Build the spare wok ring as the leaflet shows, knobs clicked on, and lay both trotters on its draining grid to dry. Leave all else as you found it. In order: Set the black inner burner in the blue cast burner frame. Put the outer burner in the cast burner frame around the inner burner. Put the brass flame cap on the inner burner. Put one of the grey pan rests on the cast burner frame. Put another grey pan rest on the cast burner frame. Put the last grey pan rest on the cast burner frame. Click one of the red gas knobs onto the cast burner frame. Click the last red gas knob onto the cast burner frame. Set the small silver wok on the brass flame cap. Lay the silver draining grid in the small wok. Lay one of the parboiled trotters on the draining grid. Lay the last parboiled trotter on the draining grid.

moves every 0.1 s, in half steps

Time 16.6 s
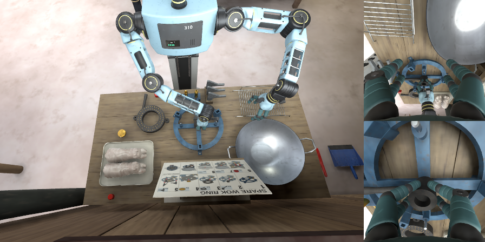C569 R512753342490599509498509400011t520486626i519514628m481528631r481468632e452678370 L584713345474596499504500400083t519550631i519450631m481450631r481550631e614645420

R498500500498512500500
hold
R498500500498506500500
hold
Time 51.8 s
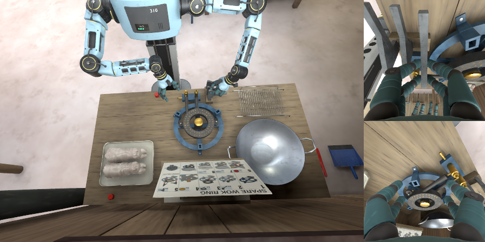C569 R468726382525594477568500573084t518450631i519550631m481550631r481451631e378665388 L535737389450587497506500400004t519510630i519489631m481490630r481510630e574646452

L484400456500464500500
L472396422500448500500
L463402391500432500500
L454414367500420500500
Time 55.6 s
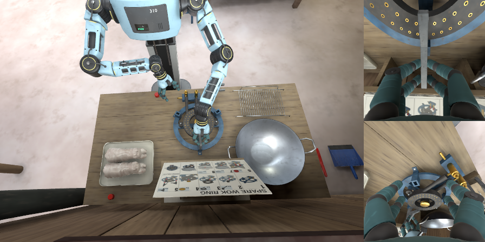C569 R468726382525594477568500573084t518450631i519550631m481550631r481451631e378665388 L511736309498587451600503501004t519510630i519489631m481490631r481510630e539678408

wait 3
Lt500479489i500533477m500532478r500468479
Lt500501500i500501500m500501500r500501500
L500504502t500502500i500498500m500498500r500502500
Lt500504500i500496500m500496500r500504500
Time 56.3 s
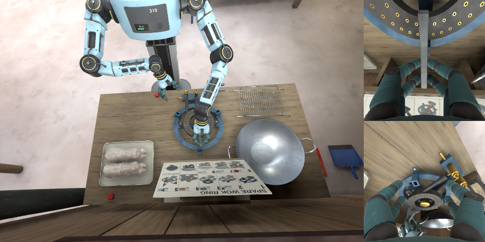C569 R468726382525594477568500573084t518450631i519550631m481550631r481451631e378665388 L511736309498587451600503501008t519512630i519487631m481488631r481513631e538678408

hold
hold
Lm500499500
Lt500501500i500498500m500498500r500501500
R491498498500498500500 L497490507t500502500r500502500
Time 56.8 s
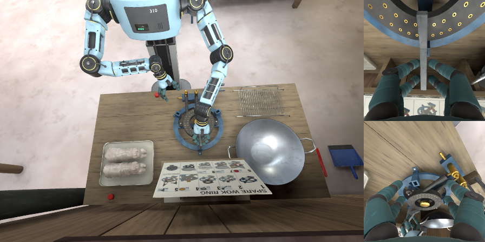C569 R468726382525594477568500573084t518450631i519550631m481550631r481451631e378665388 L511736309498587451600503501014t519515630i519484631m481484631r481515631e538678408

R483500487500494500500 L498480511t500502501
R463498471500482500500 L500464520t500503501i500498500m500497500r500503500
R438498450500468500500 L501446533500502500500i500498500
R413498429500452500500 L507434552500512500500t500502500
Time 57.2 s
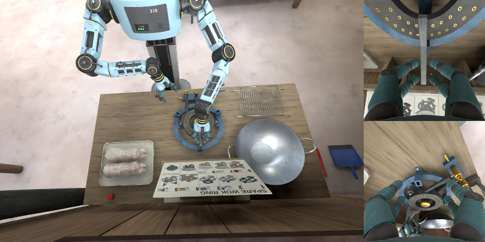C569 R463726378527594479562500579084t518450631i519550631m481550631r481451631e373663389 L512732312498587451600503501019t519518631i519482631m481482631r481518631e542677410

R395498417500440500500 L517430574500524498500
R395496415500438500500 L533436601500540498500
R407496424500446498500 L547448629500556498500e613446604
R429496440498460498500 L558464651500570500500e616424624
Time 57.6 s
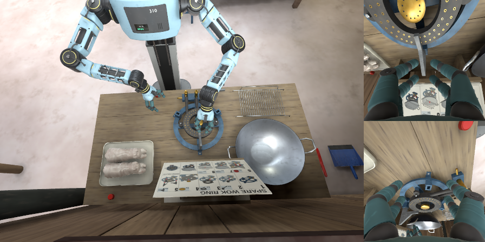C569 R447726365532594489534499594084t518450631i519550631m481550631r481451631e358658392 L516722326490587451598502483021t519519631i519481631m481481631r481518631e556672421

R450496460498474500500 L565476662502582500500
R470498476498486500500 L566486666502588500500
R483498487 L566494666500592500500
R491500496 L565502664500594500500
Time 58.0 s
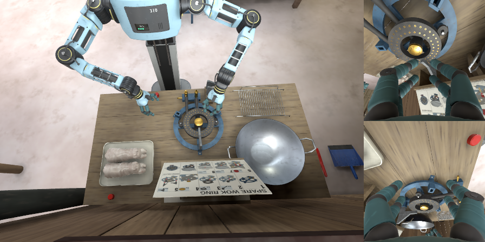C569 R441725359533594492522500597084t518450631i519550631m481550631r481451631e354656394 L526719352470587461580501440021t519519631i519481631m481481631r481518631e572656443

L565508664500594500500
L563516662500590500500
L560524659498586502500
L554534650498578502500
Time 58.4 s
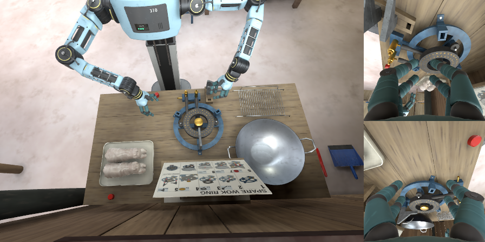C569 R441725359533594492522500597084t518450631i519550631m481550631r481451631e354656394 L536722378455587480541500409021t519519631i519481631m481481631r481518631e575637455

L545544638498566502500
L531552612500552502500
L514558581500540500500
L501556549500526500500
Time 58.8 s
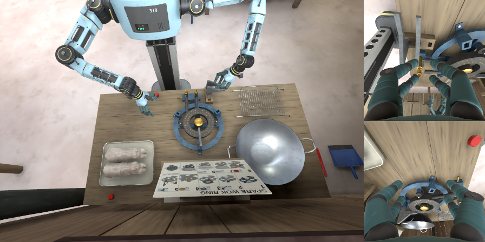C569 R441725359533594492522500597084t518450631i519550631m481550631r481451631e354656394 L542730398450587495510500400021t519519631i519481631m481481631r481518631e574631458

L490544527
L490528510
L491514506
hold
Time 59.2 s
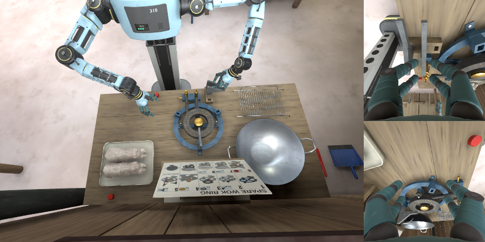C569 R441725359533594492522500597084t518450631i519550631m481550631r481451631e354656394 L541736401450586498504500400021t519519631i519481631m481481631r481518631e574635457

hold
hold
hold
L492506502502502498500
L486514501503502495500
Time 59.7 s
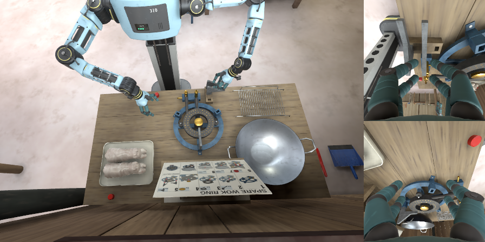C569 R441725359533594492522500597084t518450631i519550631m481550631r481451631e354656394 L540736401450587498504500400021t519519631i519481631m481481631r481518631e575635457

L478526503503502493500
L474534502
L474538502
L476536501t500495500i500505500m500505500r500496500
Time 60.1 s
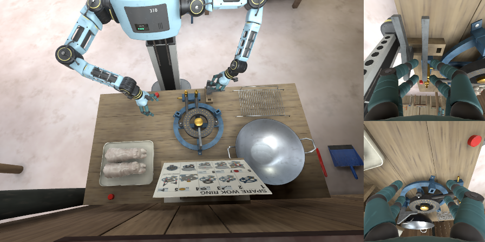C569 R441725359533594492522500597084t518450631i519550631m481550631r481451631e354656394 L537741401452588500503501400021t519519631i519481631m481481631r481518631e575639455

L482528502
L486520503t500495500i500505500
Lt500495500i500505500m500505500r500496500
Lt500495500i500505500m500505500r500496500
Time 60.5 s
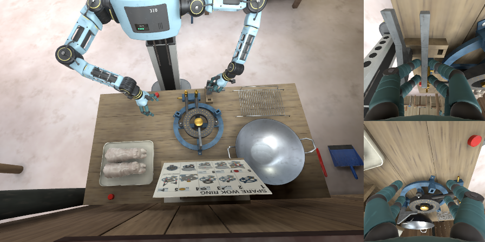C569 R441725359533594492522500597084t518450631i519550631m481550631r481451631e354656394 L534745401453588500503501400010t519513631i519486631m481486631r481514631e575643454

Lt499500500i500505500m500505500
Lt500498499i500503499m500501499r500499500
Lt500482491i500526485m500524486r500476487
Lt500468479i500543464m500542466r500457466
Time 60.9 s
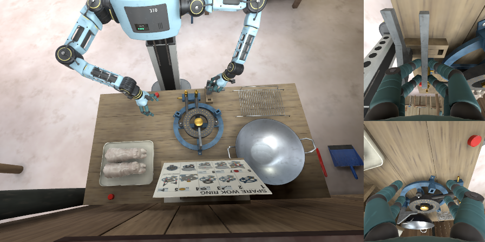C569 R441725359533594492522500597084t518450631i519550631m481550631r481451631e354656394 L534746401453588499503501400007t518512631i519489631m481489630r481512631e575643454

Lt500461468i500550445m500549447r500451447
Lm500548448r500452448
L498490502t500463470
L498478502r500453449
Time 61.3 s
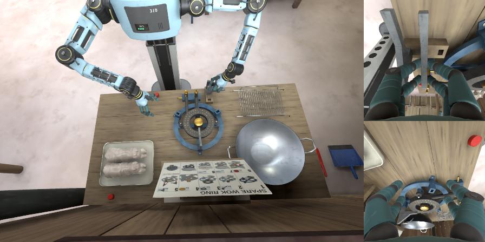C569 R441725359533594492522500597084t518450631i519550631m481550631r481451631e354656394 L534746401453588500503501400004t518510630i519489631m481490630r481510630e575643454

L498462500
L498446500
L493428495500504500500
L483408489500508500500
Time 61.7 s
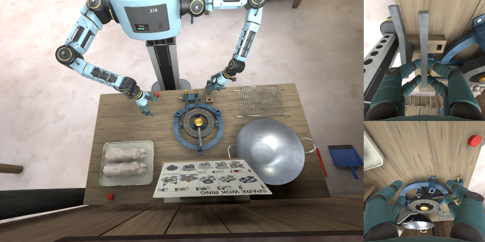C569 R441725359533594492522500597084t518450631i519550631m481550631r481451631e354656394 L534738401453588500503501400004t518510630i519489631m481490630r481510630e575638456

L461396472500514500500
L434390451500522502500
L406398429500528502500
L386412413500532502500
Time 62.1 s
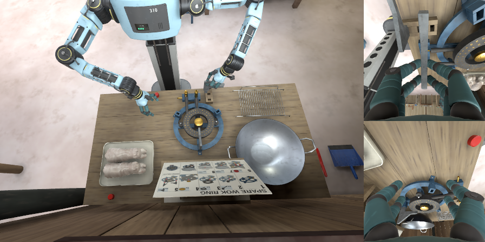C569 R441725359533594492522500597084t518450631i519550631m481550631r481451631e354656394 L526722394453588505492501400004t518510630i519489631m481490630r481510630e575637455

L373432401498534502500e477648398
L366448395499536504500e450654366
L359466392499536504500e420638344
L355484391498536502500e396610337
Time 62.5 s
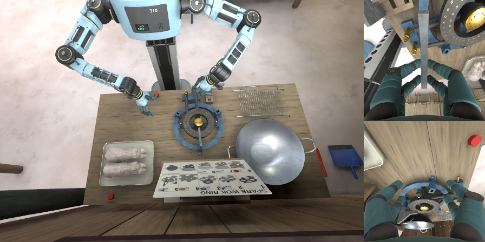C569 R441725359533594492522500597084t518450631i519550631m481550631r481451631e354656394 L505713377453587514473501404004t518510630i519490631m481490630r481510630e569661436

L360504398498532502500
L376524411498528500500
L401542432498522500500
L433558456498516500500
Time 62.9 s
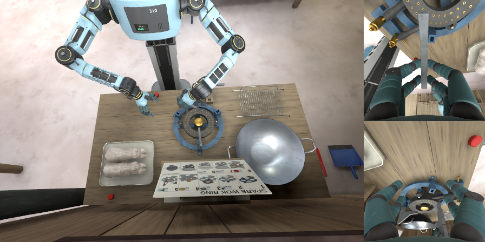C569 R440725359533594492522500597084t518450631i519550631m481550631r481451631e354656394 L485715362456587522457501410004t518510630i519490631m481490630r481510630e551672414

L460562476
L484552491498504500500
L496536499
hold
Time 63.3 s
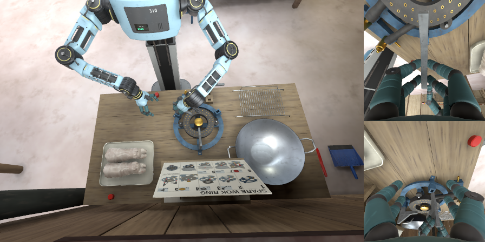C569 R440725359533594492522500597084t518450631i519550631m481550631r481451631e354656394 L480724358456587524453501412004t518510630i519489631m481490630r481510630e544675410

hold
hold
Lt501464471i500549444
hold
hold
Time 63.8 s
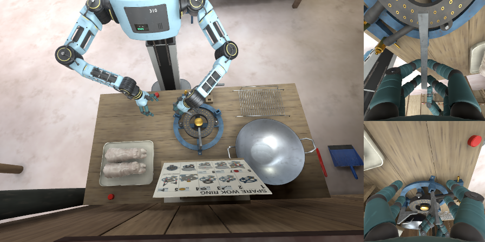C569 R440725359533594492522500597084t518450631i519550631m481550631r481451631e354656394 L480725358456587524453500412004t519510629i519489631m481490630r481511630e545675411

L498498502
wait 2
L500502502500502498500
L500506502501504496500
L500510502501506496500
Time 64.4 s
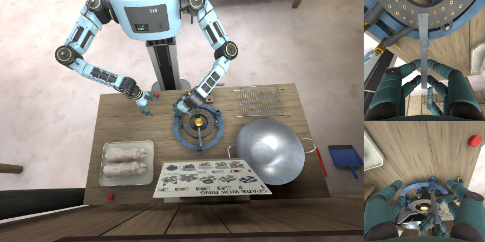C569 R440725359533594492522500597084t518450631i519550631m481550631r481451631e354656394 L480726358458587525452501412004t519510629i519489631m481490630r481511630e544676410

L500512500
L500514502
L500516502500502498500t499464472r500453448
L500522502
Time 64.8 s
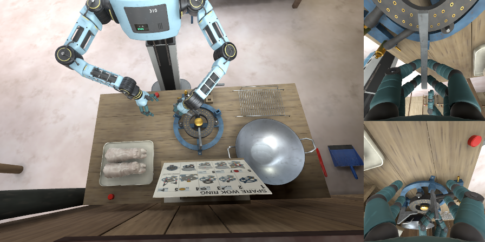C569 R440725359533594492522500597084t518450631i519550631m481550631r481451631e354656394 L480729358459588525450502413004t519510630i519490631m481490630r481510630e543676410

L498528502
L498534502
L499534504
L499528504
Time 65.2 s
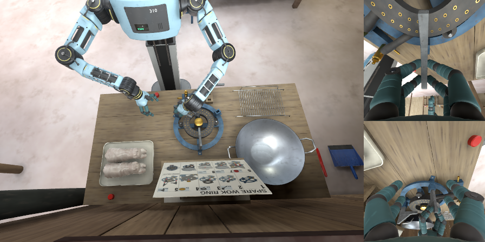C569 R440725359533594492522500597084t518450631i519550631m481550631r481451631e354656394 L480734358460588526450502413004t518510630i519490631m481490630r481510630e542677410

L498518502
L498508502
hold
hold
hold
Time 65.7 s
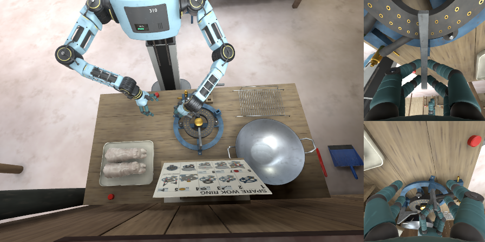C569 R440725359533594492522500597084t518450631i519550631m481550631r481451631e354656394 L480736358460588526450502413004t518510630i519490631m481490630r481510630e541678410

hold
L498504502t500479489i500533477m500531479r500469479
Lt501500500i500501500m500499500r500499500
Lt500502500i500498500m500498500r500502500
Lt500504500i500497500m500496500r500504500
hold
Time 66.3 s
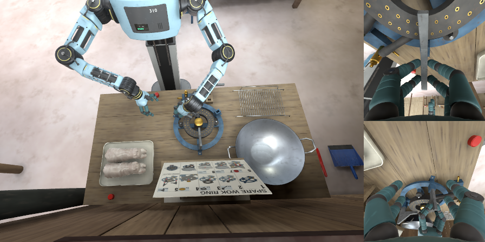C569 R440725359533594492522500597084t518450631i519550631m481550631r481451631e354656394 L480736358459588526450502413011t518514630i519486631m481486630r481514630e541678410

Lm500499500
Lr500500499
Lt500501500i500497500m500499500r500501500
L502494502t500502501m500498501
L506484499t500502501r500502501
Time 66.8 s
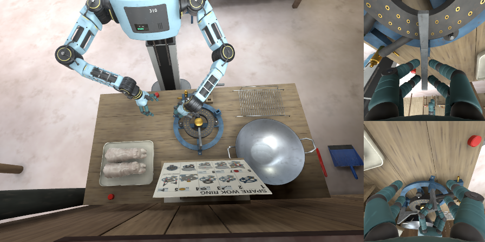C569 R440725359533594492522500597084t518450631i519550631m481550631r481451631e354656394 L480736358459588526450502413016t518516630i519483631m481485631r481515630e541678410

L515468493t500503501i500497500m500496501r500504501
L522448489m500497500
L536436494500496500500t500502500
L550432511500492500500
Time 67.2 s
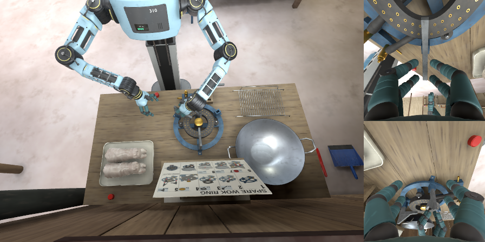C569 R440725359533594492522500597084t518450631i519550631m481550631r481451631e354656394 L484728357459588525451502413021t518518631i519481631m481482631r481519631e543676410

L569436536500486502500
L590446564500482502500
L608460589501476504500
L618474607503472503500
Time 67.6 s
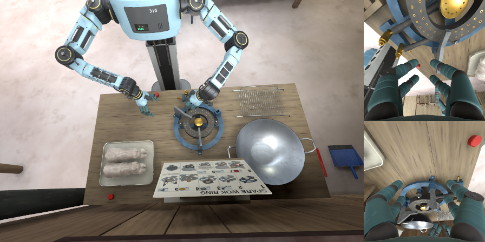C569 R440725359533594492522500597084t518450631i519550631m481550631r481451631e354656394 L499720366456587519461501408021t518519631i519481631m481481631r481519631e557671421

L622486616503470503500
L623496620503468503500
L620504623503466503500
L618510623501466504500
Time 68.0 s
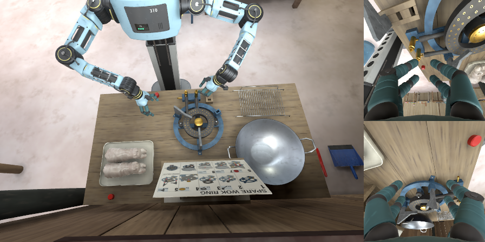C569 R441725359533594492522500597084t518450631i519550631m481550631r481451631e354656394 L519720385451586511479501402021t518519631i519481631m481481631r481519631e572654445

L613518622501468504500
L611528621500468502500
L601538611500472502500
L586546600500476500500
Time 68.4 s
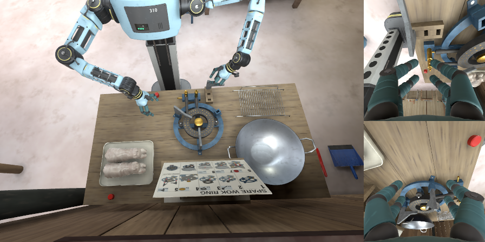C569 R440725359533594492522500597084t518450631i519550631m481550631r481451631e354656394 L536725404447585502496500400021t518519631i519481631m481481631r481519631e574629458

L563552578500482500500
L533558558502486500500
L510554535
L496542517
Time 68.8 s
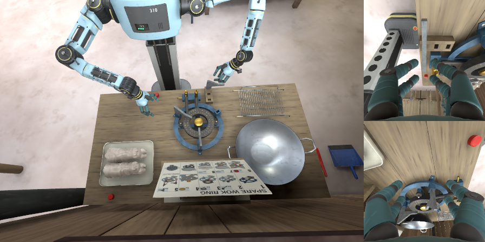C569 R441725359533594492522500597084t518450631i519550631m481550631r481451631e354656394 L542734412447585499503501400021t518519631i519481631m481481631r481519631e573626460

L492526508
L493512504
hold
hold
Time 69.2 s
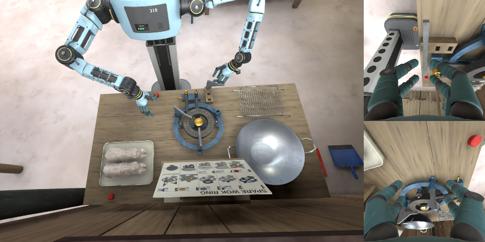C569 R441725359533594492522500597084t518450631i519550631m481550631r481451631e354656394 L541736413447585499503501400021t518519631i519481631m481481631r481519631e573628460

hold
L492506502499500496500
L484514502498500492500
L478524501498500490500
L473532500
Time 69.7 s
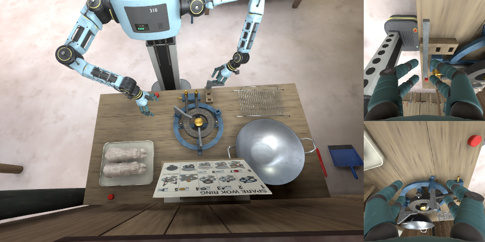C569 R441725359533594492522500597084t518450631i519550631m481550631r481451631e354656394 L539738413450586499503500400021t518519631i519481631m481481631r481519631e574629459

L473536500
L475536499t500495500i500505500m500505500r500496500
L482528502
L486520501t500495500i500505500r500496500
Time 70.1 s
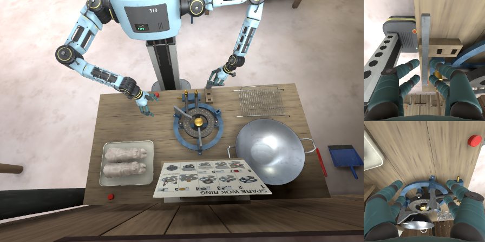C569 R441725359533594492522500597084t518450631i519550631m481550631r481451631e354656394 L536744412451587498503500400015t518515631i519484631m481484631r481517631e574634457

Lt500495500i500505500m500505500r500496500
Lt500495500i500505500m500505500r500496500
Lt500501500i500505500m500505500r500496500
Lt500499499i500502499m500501499r500499500
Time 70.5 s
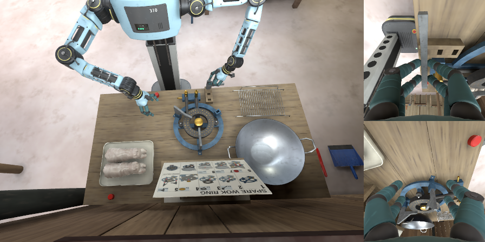C569 R441725359533594492522500597084t518450631i519550631m481550631r481451631e354656394 L535745412451587498503500400009t518513631i519487632m481488631r481514631e575635457

Lt500482491i500526486m500524486r500476487
Lt500467479i500543465m500542466r500457466
Lt500461468i500549446m500549447r500451447
Lt500462469r500452448
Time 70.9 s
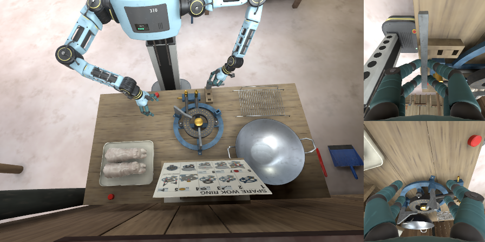C569 R441725359533594492522500597084t518450631i519550631m481550631r481451631e354656394 L535746412451587498503500400004t518510630i519489631m481490630r481511630e575636457

L498492502t500463470r500453449
L498480502i500549445
L498464502
L498448500500502498500
